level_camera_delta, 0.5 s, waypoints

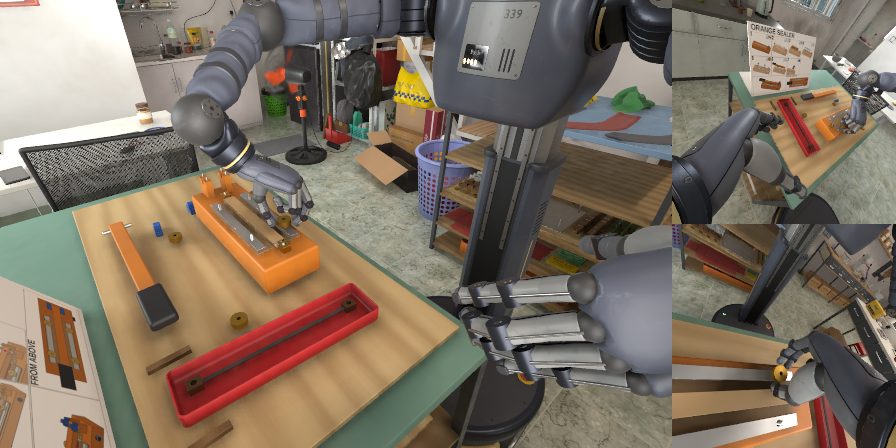R -105 344 560, 1 100 0, 98 -1 21, 28, tips 15 25 125, 23 68 125, 6 68 126, -10 40 66, -22 39 59. L 148 186 213, -19 57 80, 92 -18 34, 96, tips 15 12 123, 21 -106 124, 4 -106 125, -13 -107 122, -28 -104 102. Base. Camera 441, -2 54 84, 100 3 0

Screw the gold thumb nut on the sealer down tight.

R499500500501496501492t500505500i500496500m500495500r500500499l501500499 L500500500 B500500500
